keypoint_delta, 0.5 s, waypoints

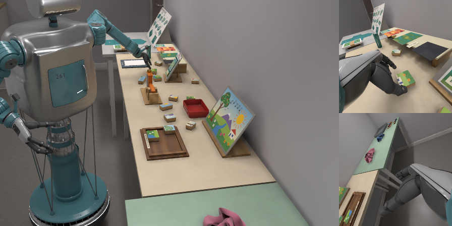R -435 686 1076, 86 37 37, 20 41 -89, 96, tips 15 -12 123, 21 106 124, 4 106 125. L -111 785 2174, 51 86 -1, -1 -1 -100, 41, tips 15 -8 125, 15 -85 125, 6 -43 74. Base. Camera 842, 1 47 88, 100 -3 0

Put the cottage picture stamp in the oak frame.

R501500500 L518524500500500508500500492t500496500i500505500m500499499 B500500500
